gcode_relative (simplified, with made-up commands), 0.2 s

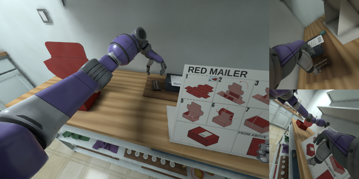R 350 -241 127, 16 47 -87, 27 83 50, 67, tips 15 6 124, 21 88 126, 4 88 125, -13 88 121. L 675 137 116, 1 -3 -100, -38 92 -4, 62, tips 15 -11 125, 21 -87 126, 4 -88 125, -12 -90 122. Base. Head 26 40. Camera 181 37 395, 69 33 -64, 43 -90 0

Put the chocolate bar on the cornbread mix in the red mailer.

T1 G91 G1 X0.0 Y0.0 Z0.0 A0.0 B0.0 C0.0 S66.5
T2 G91 G1 X0.0 Y0.0 Z0.0 A0.0 B0.0 C0.0 S70.8
T2 M100 (thumb) 0.0 6.4 0.0
T2 M100 (index) 0.9 -3.7 -0.2
T2 M100 (middle) 0.0 -1.9 0.0
